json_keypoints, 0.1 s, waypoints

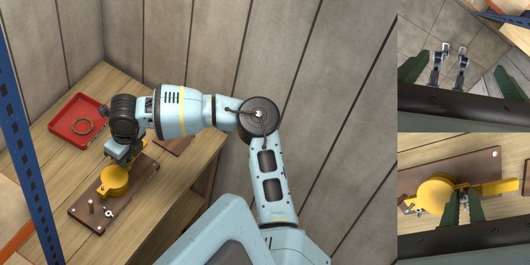R 491 -522 931, 1 0 -100, -37 -93 0, 16. L 430 -40 1075, 0 0 -100, 0 -100 0, 110. Base. Camera 238 244 2231, 5 -57 -82, -97 -21 8
{"right": {"points": [490.1, -521.2, 1051.1, 497.3, -504.8, 931.1, 484.2, -538.2, 931.1]}, "left": {"points": [430.3, -40.0, 1194.6, 430.4, -105.0, 1074.6, 430.4, 25.0, 1074.6]}, "base": [0.0, 0.0, 0.000]}

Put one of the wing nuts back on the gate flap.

{"right": {"points": [489.8, -521.0, 1051.5, 499.2, -499.0, 931.5, 482.1, -543.8, 931.5]}, "left": {"points": [430.2, -39.8, 1194.6, 430.3, -104.8, 1074.6, 430.3, 25.2, 1074.6]}, "base": [0.4, 0.2, 0.001]}
